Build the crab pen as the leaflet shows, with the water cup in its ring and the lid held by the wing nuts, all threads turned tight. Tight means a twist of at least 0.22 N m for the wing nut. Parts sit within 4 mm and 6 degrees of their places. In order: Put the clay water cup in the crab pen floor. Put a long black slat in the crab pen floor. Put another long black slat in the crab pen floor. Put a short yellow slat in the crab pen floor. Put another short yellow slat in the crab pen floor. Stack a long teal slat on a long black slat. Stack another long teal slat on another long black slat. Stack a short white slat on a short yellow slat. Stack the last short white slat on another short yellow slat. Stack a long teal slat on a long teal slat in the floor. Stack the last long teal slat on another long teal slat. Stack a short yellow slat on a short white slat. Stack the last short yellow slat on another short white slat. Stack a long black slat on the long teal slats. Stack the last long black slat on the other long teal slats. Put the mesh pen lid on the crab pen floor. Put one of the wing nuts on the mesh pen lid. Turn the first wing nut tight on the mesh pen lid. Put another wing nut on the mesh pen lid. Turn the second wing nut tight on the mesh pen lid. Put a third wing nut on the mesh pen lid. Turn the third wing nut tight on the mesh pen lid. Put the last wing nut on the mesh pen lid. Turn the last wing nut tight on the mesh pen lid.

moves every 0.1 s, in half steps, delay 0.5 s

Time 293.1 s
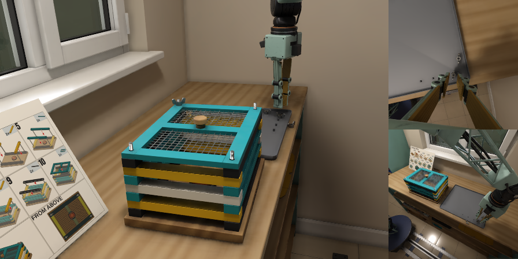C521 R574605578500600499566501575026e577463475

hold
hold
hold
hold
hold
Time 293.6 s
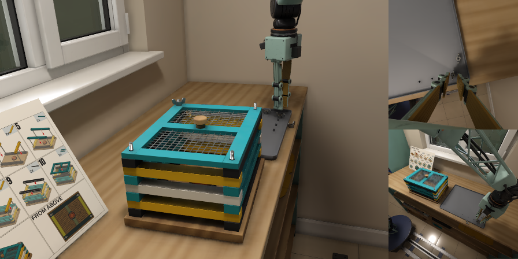C521 R574606578500600500566500575026e577463475

hold
R500512500500500500490
R500526500
R500532500
R500526500
R500514500
R500508500
hold
R499500498501500502483
hold
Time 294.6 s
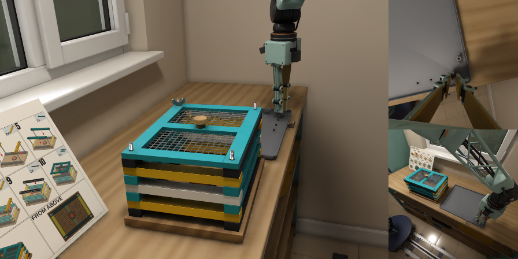C521 R574611578500600500566500575016e577466476

R500500500
hold
hold
hold
hold
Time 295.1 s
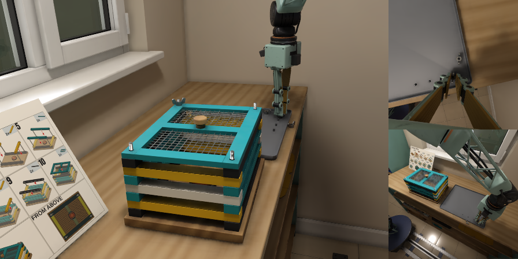C521 R574613578500600500566500575016e577467476

hold
R500484500
R498466496
R492438481499490498500
R488422464499480498500
R482412444497472499500
R477410435496468500500
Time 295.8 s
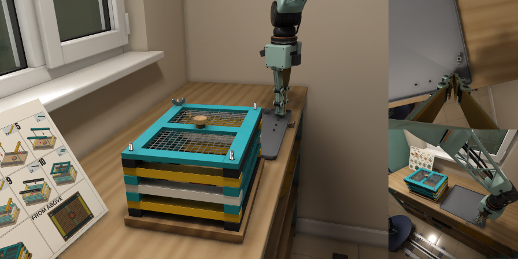C521 R574613578499600500566500575003e577467476

R475410432496464500500
R476410429496464500500
R477414426496462500500
R472420422493462499500
R469428417493462499500
